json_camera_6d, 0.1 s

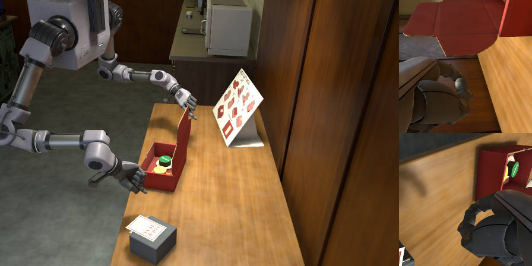R -195 212 1351, 75 66 3, 2 -6 100, 0, tips 32 78 94, 26 110 122, 5 40 64, -11 37 58, -27 36 54. L -13 -95 1848, 79 59 18, 0 -29 96, 0, tips 33 -78 94, 26 -110 121, 5 -40 64, -11 -37 59, -27 -36 55. Base. Camera 1763, 5 -87 -49
{"right": {"position": [-0.195, 0.212, 1.351], "rotation": [-0.665, 0.744, 0.056, 0.017, -0.060, 0.998], "gripper": 0.000, "thumb": [0.032, 0.078, 0.094], "index": [0.026, 0.110, 0.122], "middle": [0.005, 0.040, 0.064], "ring": [-0.011, 0.037, 0.058], "little": [-0.027, 0.036, 0.054]}, "left": {"position": [-0.013, -0.095, 1.848], "rotation": [-0.619, 0.751, 0.230, -0.002, -0.294, 0.956], "gripper": 0.000, "thumb": [0.033, -0.078, 0.094], "index": [0.026, -0.110, 0.121], "middle": [0.005, -0.040, 0.064], "ring": [-0.011, -0.037, 0.059], "little": [-0.027, -0.036, 0.055]}, "base": [0.000, 0.000, 0.000]}

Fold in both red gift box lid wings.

{"right": {"position": [-0.171, 0.202, 1.353], "rotation": [-0.657, 0.720, 0.222, 0.094, -0.213, 0.972], "gripper": 0.000, "thumb": [0.032, 0.078, 0.094], "index": [0.026, 0.110, 0.122], "middle": [0.005, 0.039, 0.064], "ring": [-0.011, 0.037, 0.059], "little": [-0.027, 0.036, 0.054]}, "left": {"position": [-0.013, -0.095, 1.848], "rotation": [-0.619, 0.751, 0.230, -0.002, -0.294, 0.956], "gripper": 0.000, "thumb": [0.033, -0.078, 0.094], "index": [0.026, -0.110, 0.121], "middle": [0.005, -0.039, 0.064], "ring": [-0.011, -0.038, 0.059], "little": [-0.027, -0.036, 0.055]}, "base": [0.000, 0.000, 0.000]}
